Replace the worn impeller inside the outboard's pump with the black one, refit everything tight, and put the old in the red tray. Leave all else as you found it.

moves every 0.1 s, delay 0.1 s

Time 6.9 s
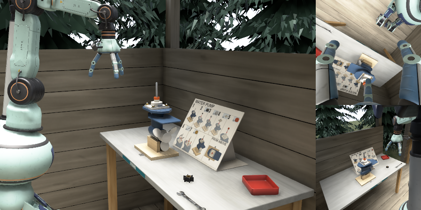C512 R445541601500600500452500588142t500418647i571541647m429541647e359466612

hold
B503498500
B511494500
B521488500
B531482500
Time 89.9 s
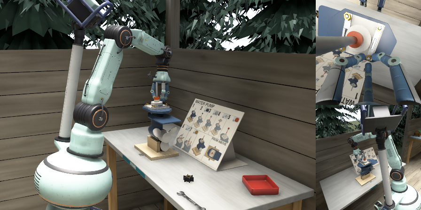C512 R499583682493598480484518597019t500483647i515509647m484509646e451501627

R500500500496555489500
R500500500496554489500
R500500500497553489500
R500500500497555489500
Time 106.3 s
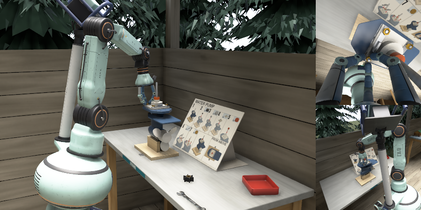C512 R481585673512599496541492409016t500483647i514505646m485508647e434494603

Rt500505499i500502500m501500499
Rt500505500
Rt500503498i494499498m506497497
Rt500506496i490496495m512493494
R501501499t500510494i485493492m517490491
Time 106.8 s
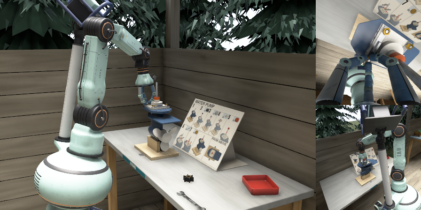C512 R481585673512599496541492409010t500489647i512505646m487508647e434494603

R501501500498488501500
R501501500496466502500i489495494m515492491
R501502500494451503500i489495494m517492490
R501502499494446502500i489494494
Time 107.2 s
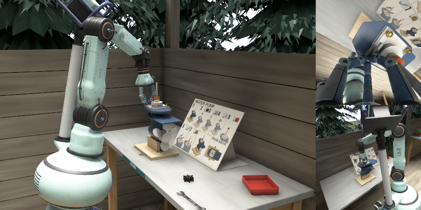C512 R481585673511599496561490421006t500490646i507504644m487505647e434494603

R501502499494447502500t500506497i492496496m509496496
R501503499493445503500t500505497i491496495m510495495
R501503500493445503500t500505498i489495494m510495494
R501503500494446502500
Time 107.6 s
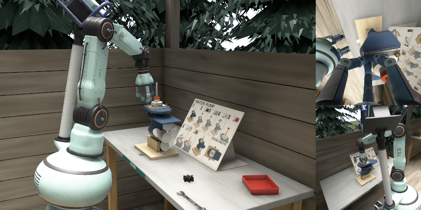C512 R481585673511599496599488491000t500493644i508503645m492504645e434494603

R501503499494446502500
R501503499493446502500
R501503499492445502500
R501504499493445503500
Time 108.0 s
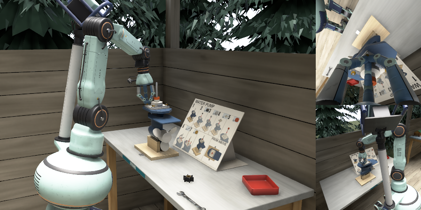C512 R481585673511599497576493565000t500493644i508503645m492503645e434494603

R501504499493446503500
R501504499493447502500
R501504499493445502500
R502504499493445502500
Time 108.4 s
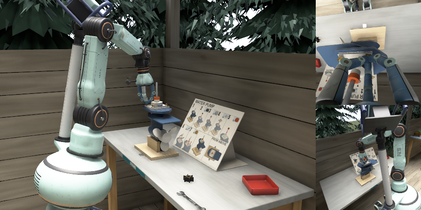C512 R481585673511599496495504600000t500493645i508502645m492503645e434494603

R502504499493447502500m511495494
R502504499493445502500t500506497
R502504500493445502500t500505497
R501505500493446502500
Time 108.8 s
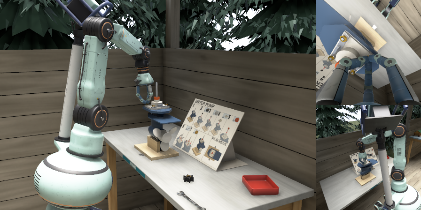C512 R481584673511599496431510572000t500494644i508504645m493505645e434494603

R501505500493446502500
R501505500493446502500
R501505500492447500500
R501505500489447497500
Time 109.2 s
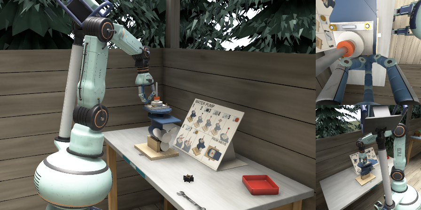C512 R481584673512599496401512499000t500496642i508504646m493505645e434494603

R501505500489446497500
R501505499490446501500
R502505499492458503500
R502505499495479502500
